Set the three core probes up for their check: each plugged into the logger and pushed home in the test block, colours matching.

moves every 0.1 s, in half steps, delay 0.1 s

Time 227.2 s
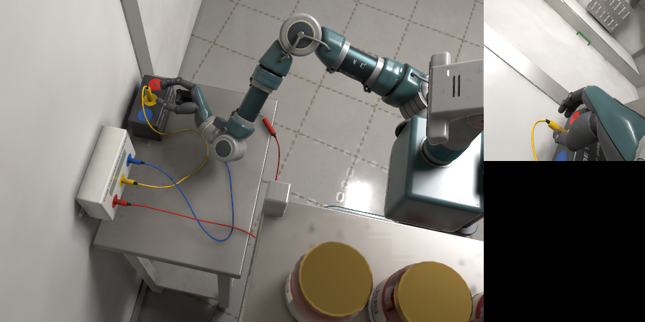C566 R459770418402500518518490598030t515524625i524569625m506569625r490541566l479539559e541728436

R543506489519476472500
R538508488524470467500
R536510487527468464500e538458535
R534512485527466462500
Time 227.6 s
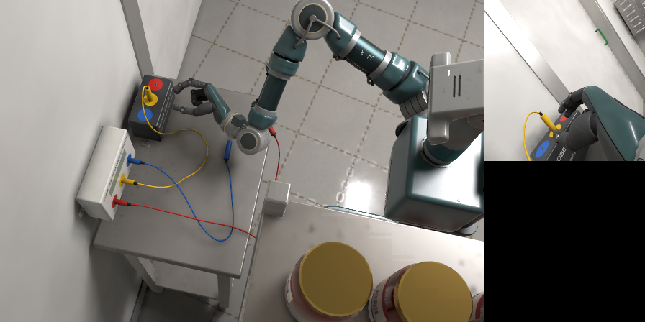C566 R468772416402518502498475597030t515524625i524569625m506569625r490541566l479539559e547719441

R532514485527466462500
R532512485527466462500
R532512485527466460500e549458529
R532514487527468460500e552478545
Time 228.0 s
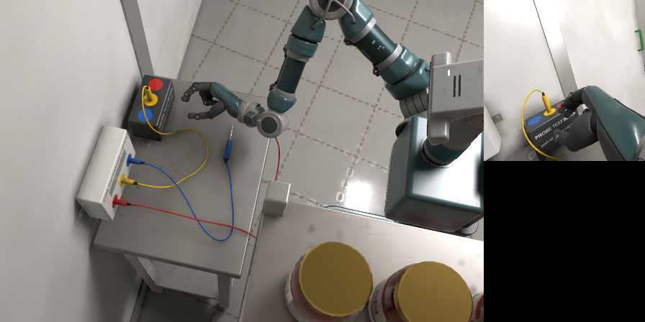C566 R475776413413546485465461585030t515524625i524569625m506569625r490541566l479539559e557708447

R532514487527468462500e554498556
R530514486527466462500e552508557
R529512484527464462500e546512548
R529512482529466461500e538508537
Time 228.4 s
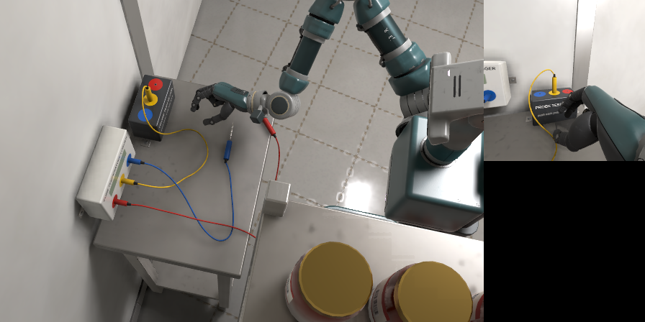C566 R483781410435573478435461565030t515524625i524569625m506569625r490541566l479539559e568706458

R531514481529466461500e527506523
R529516482527466462500e520502516
R529516484527466462500e512500508
R527516482527466462500e502498500
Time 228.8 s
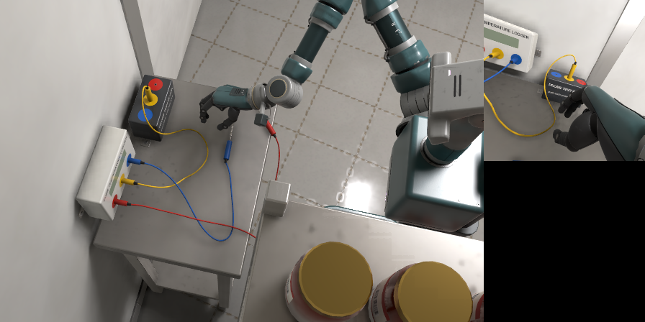C566 R490785407464592482412473538030t515524625i524569625m506569625r490541566l479539559e574707463

R527514482526468466500e492498491
R523514483521474471500e488500492
R520512488516480476500e489506494
R513508491511486483500e489508496
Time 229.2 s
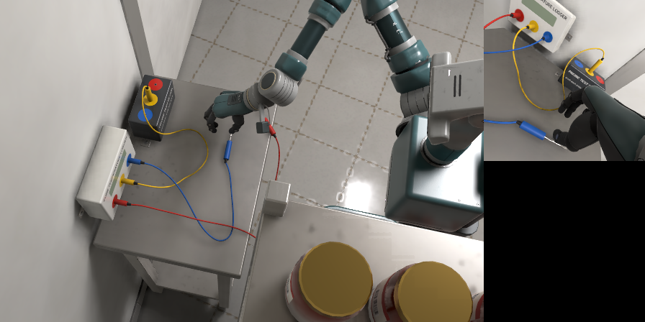C566 R497788404492599494401492514030t515524625i524569625m506569625r490541566l479539559e573706462

R509504494508492490500e492508500
hold
hold
hold
